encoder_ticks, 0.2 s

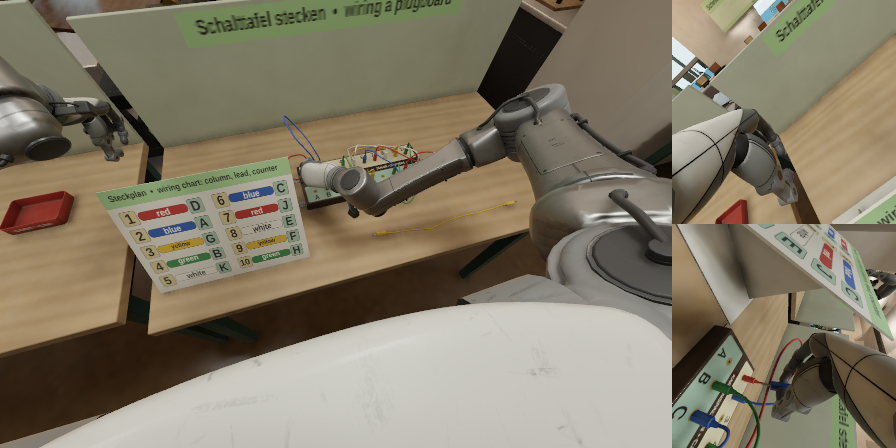R joints 61 50 -104 109 -28 -52 46, 642 -115 938, 83 -25 -50, 29 96 0, 0, tips 18 38 122, 20 60 124, 7 49 67, -11 47 60. L joints 60 73 -63 116 54 -65 58, 673 316 1100, 0 5 -100, -100 9 0, 12, tips 16 -30 122, 18 -71 124, 7 -47 80, -11 -43 71. Torso joints 816. Base. Head -17 59. Camera 121 -19 1499, 49 -15 -86, -28 -96 0
2741,2622,868,3288,1730,1454,2571,0,18,38,122,20,60,124,7,49,67,-11,47,60,2736,2882,1336,3370,2658,1313,2709,12,16,-30,122,18,-71,124,7,-47,80,-11,-43,71,816,0,0,2048,1860,2720

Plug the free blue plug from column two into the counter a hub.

2722,2591,867,3252,1705,1452,2584,0,19,48,118,21,50,119,7,48,68,-11,47,60,2736,2882,1336,3371,2658,1313,2710,12,16,-30,122,17,-71,124,7,-47,80,-11,-44,71,816,0,0,2048,1861,2720
